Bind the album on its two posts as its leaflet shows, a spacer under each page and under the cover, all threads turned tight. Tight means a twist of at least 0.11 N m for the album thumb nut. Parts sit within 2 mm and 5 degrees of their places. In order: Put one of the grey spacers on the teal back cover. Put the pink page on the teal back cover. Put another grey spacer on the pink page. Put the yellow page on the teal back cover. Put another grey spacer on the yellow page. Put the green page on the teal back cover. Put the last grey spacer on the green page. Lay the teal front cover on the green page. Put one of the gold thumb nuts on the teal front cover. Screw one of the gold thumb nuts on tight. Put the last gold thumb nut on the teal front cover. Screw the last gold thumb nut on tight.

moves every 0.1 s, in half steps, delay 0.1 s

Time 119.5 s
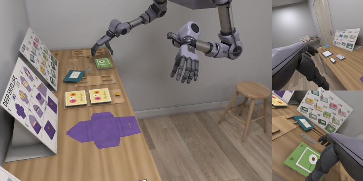C530 R447668659501600492405499470096t515481619i527611621m505602623r484607619l458610597e541596700 L544611473467587464488534593096t515512623i526395624m505394625r484394622l460398603e622610551

Ri499495503m500454455r504443454l514431476
Rm500479465r502471453l509451457
Rl503482464
Rm500498495
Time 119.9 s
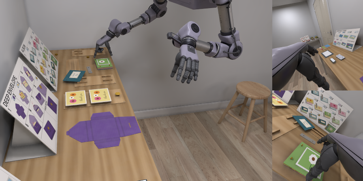C530 R447668659501600492405499470072t515488623i526606624m505545577r489540572l473537571e541596700 L544611473467587464488534593096t515512623i526395624m505394625r484394622l460398603e622610551

Rr500500496l500500495
R495496496501502502500t500503501i500496501r500500498l500501496
R489492491503502505500t500507501i499493501
R480492482504504509500t500509501i499491501
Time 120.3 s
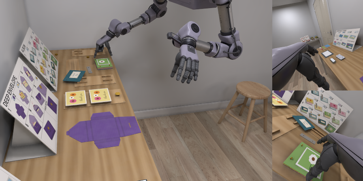C530 R446667659500600493404498471069t515489624i526602625m505543575r489540566l473537561e541597699 L544611473467587464488534593096t515512623i526395624m505394625r484394622l460398603e622610551

R469494473505506514500t500510500i499491500
R458498468505508514500t500510499i499490498
R455504468505508511500t500511493i499490493
R455508468505506507500t500511489i499490489
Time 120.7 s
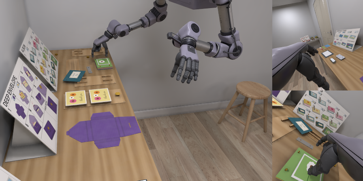C530 R439666654492600496404491474048t515503624i524589625m505543575r489540566l473538560e540605688 L544611473467587464488534593096t515512623i526395624m505394625r484394622l460398603e622610551

R454510466503506500500t500510486i500491487
R454514466501508494500t500509490i499491491
R454518469501508492500t500510495i499491495
R460526472502506489500t500503500i500499500
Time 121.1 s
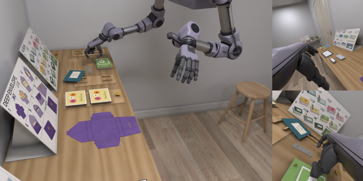C530 R429669647493600498402492479027t516517609i523575610m505543575r489540566l473538560e532611675 L543611473467587464488534593096t515512623i526395624m505394625r484394622l460398603e622610551

R465536475504506488500t500511497i499489496m500500497r500500498l500500498
R475536481503504490500t500502500i500497500m500500499r500500499l500500499
R489530491t500504499i499496499
R496518498t501510497i499491497m500500498r500500498l500500499
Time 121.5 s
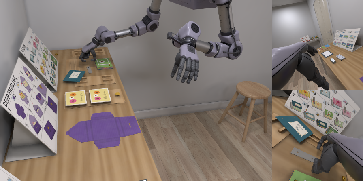C530 R423676642500600500402500482016t516525608i523568609m505543573r489540565l473538559e525612666 L543611473467587464488534593096t515512623i526395624m505394625r484394622l460398603e622610551

R501508502t500499500i500501500m500500501r500500501l500500501
Ri500504502
hold
R500500500t500498501i500502501
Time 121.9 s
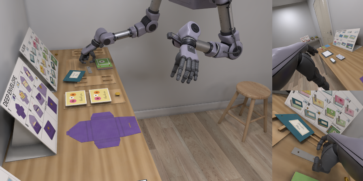C530 R423677643500600500402500482016t516525608i523568609m505543574r489540566l473538559e525613665 L544611473467587464488534593096t515512623i526395624m505394625r484394622l460398603e622610551

hold
hold
R503480500499494506500
R507460500500484514500
R516454501504466529500
